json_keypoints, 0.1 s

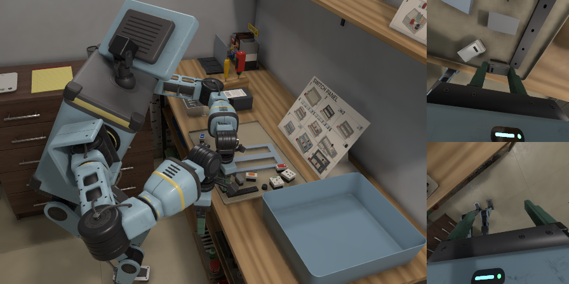R 401 -335 193, 0 0 -100, 0 -100 0, 110. L 464 -21 38, 1 -1 -100, 46 -89 1, 44. Base. Camera 435 -1109 1027, -1 81 -59, 100 4 4
{"right": {"points": [401.2, -335.0, 313.3, 400.9, -269.6, 193.5, 400.7, -399.6, 193.1]}, "left": {"points": [463.0, -19.7, 158.1, 478.5, -49.0, 38.4, 449.2, 7.8, 37.8]}, "base": [0.0, 0.0, 0.000]}

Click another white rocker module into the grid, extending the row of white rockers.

{"right": {"points": [401.1, -335.0, 313.1, 400.8, -269.6, 193.3, 400.6, -399.6, 192.9]}, "left": {"points": [462.9, -19.6, 168.1, 476.2, -44.5, 48.4, 451.5, 3.4, 47.9]}}
